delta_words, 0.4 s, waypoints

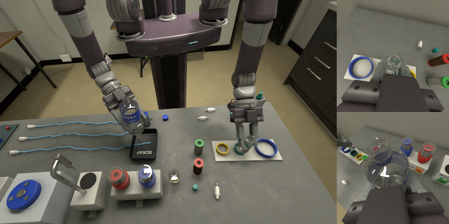R -148 419 328, 53 56 -64, -76 -3 -65, 62. L 243 502 279, 3 68 -73, -100 1 -4, 33. Base. Camera 596, -5 75 66, 100 7 0

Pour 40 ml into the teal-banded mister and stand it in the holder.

R left 7 down 1 away 2 tipaway 1 tipright 2 close 9 L right 8 down 4 near 4 tipnear 1 ccw 2 close 33 B500500500
